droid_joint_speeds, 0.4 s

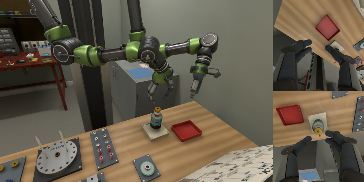R joints -52 19 83 22 -68 145, 397 242 219, 0 0 -100, -10 -100 0, 37, tips 0 -28 145, 12 26 146, -12 26 146. L joints 42 3 104 42 -107 96, 419 429 219, -1 0 -100, 57 -82 0, 36, tips 0 27 146, 12 -26 147, -12 -26 147. Torso joints 830. Base. Camera 822 -75 561, -78 37 -51, 41 91 3

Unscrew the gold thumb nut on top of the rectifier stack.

[-0.08, -0.04, -0.20, -0.41, 0.44, 0.66, 0.71, 0.000, 0.000, 0.000, 0.000, 0.000, 0.000, 0.000, 0.000, 0.000, 0.00, 0.00, 0.00, 0.00, 0.00, 0.00, 0.72, 0.000, 0.000, 0.000, 0.000, 0.000, 0.000, 0.000, 0.000, 0.000, 0.000, 0.001, 0.000, 0.000]
